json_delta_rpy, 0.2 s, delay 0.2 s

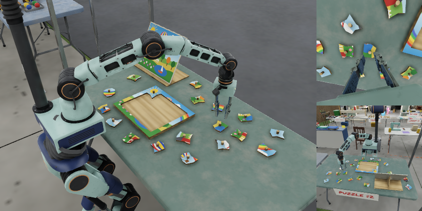R 633 -280 92, 0 0 -100, -50 87 0, 34. Base. Camera -284 -1068 1019, 46 66 -59, 81 -59 -3

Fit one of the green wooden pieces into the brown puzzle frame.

{"arm": {"position": {"x": -0.3, "y": -0.3, "z": -13.8}}}
